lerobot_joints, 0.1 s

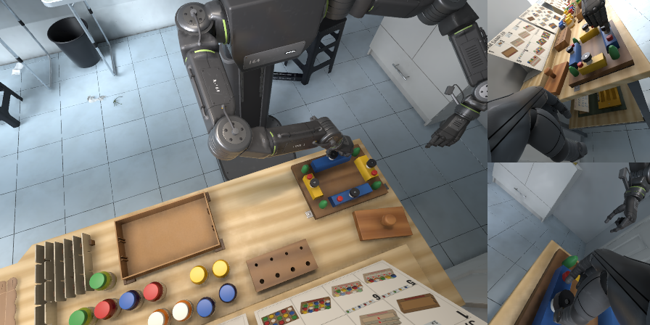R joints 75 7 -106 94 65 -38 12, 387 156 40, 1 0 -100, 10 99 0, 25, tips 7 11 105, 13 61 105, 5 37 62, -8 33 55, -18 33 49. L joints 79 76 -104 72 136 -56 -85, 474 464 77, 0 0 -100, -51 86 0, 26, tips 13 -12 105, 13 -65 105, 5 -37 62, -8 -33 55, -18 -33 50. Torso joints 675. Base. Camera 695 -289 845, -42 14 -90, 33 94 -1
{"right_j1.pos": 74.6, "right_j2.pos": 6.9, "right_j3.pos": -105.7, "right_j4.pos": 93.8, "right_j5.pos": 65.1, "right_j6.pos": -37.8, "right_j7.pos": 11.7, "right_grip.pos": 32, "right_thumb_x.pos": 6.8, "right_thumb_y.pos": 10.6, "right_thumb_z.pos": 104.6, "right_index_x.pos": 12.6, "right_index_y.pos": 60.5, "right_index_z.pos": 105.4, "right_middle_x.pos": 4.9, "right_middle_y.pos": 36.8, "right_middle_z.pos": 62.0, "right_ring_x.pos": -8.3, "right_ring_y.pos": 33.3, "right_ring_z.pos": 54.9, "right_little_x.pos": -18.2, "right_little_y.pos": 33.1, "right_little_z.pos": 49.4, "left_j1.pos": 79.3, "left_j2.pos": 76.1, "left_j3.pos": -103.8, "left_j4.pos": 71.9, "left_j5.pos": 136.2, "left_j6.pos": -55.9, "left_j7.pos": -85.1, "left_grip.pos": 32, "left_thumb_x.pos": 12.8, "left_thumb_y.pos": -12.5, "left_thumb_z.pos": 104.6, "left_index_x.pos": 13.0, "left_index_y.pos": -65.4, "left_index_z.pos": 104.9, "left_middle_x.pos": 5.4, "left_middle_y.pos": -36.5, "left_middle_z.pos": 62.1, "left_ring_x.pos": -8.1, "left_ring_y.pos": -33.4, "left_ring_z.pos": 55.4, "left_little_x.pos": -17.7, "left_little_y.pos": -32.7, "left_little_z.pos": 49.8, "t1.pos": 675.3, "forward.pos": 0.0, "left.pos": 0.0, "turn_left.pos": 0.0}

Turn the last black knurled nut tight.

{"right_j1.pos": 74.0, "right_j2.pos": 9.9, "right_j3.pos": -105.8, "right_j4.pos": 99.1, "right_j5.pos": 61.1, "right_j6.pos": -38.7, "right_j7.pos": 15.3, "right_grip.pos": 21, "right_thumb_x.pos": 16.8, "right_thumb_y.pos": 19.6, "right_thumb_z.pos": 104.6, "right_index_x.pos": 12.5, "right_index_y.pos": 60.4, "right_index_z.pos": 105.4, "right_middle_x.pos": 4.7, "right_middle_y.pos": 37.0, "right_middle_z.pos": 61.4, "right_ring_x.pos": -8.3, "right_ring_y.pos": 33.3, "right_ring_z.pos": 54.7, "right_little_x.pos": -17.9, "right_little_y.pos": 33.1, "right_little_z.pos": 49.2, "left_j1.pos": 79.3, "left_j2.pos": 76.0, "left_j3.pos": -103.8, "left_j4.pos": 71.7, "left_j5.pos": 136.2, "left_j6.pos": -55.9, "left_j7.pos": -85.0, "left_grip.pos": 32, "left_thumb_x.pos": 12.9, "left_thumb_y.pos": -11.7, "left_thumb_z.pos": 104.6, "left_index_x.pos": 13.0, "left_index_y.pos": -65.4, "left_index_z.pos": 104.9, "left_middle_x.pos": 5.4, "left_middle_y.pos": -36.6, "left_middle_z.pos": 62.2, "left_ring_x.pos": -8.1, "left_ring_y.pos": -33.5, "left_ring_z.pos": 55.5, "left_little_x.pos": -17.9, "left_little_y.pos": -33.2, "left_little_z.pos": 49.4, "t1.pos": 675.3, "forward.pos": -0.1, "left.pos": -0.1, "turn_left.pos": 0.0}
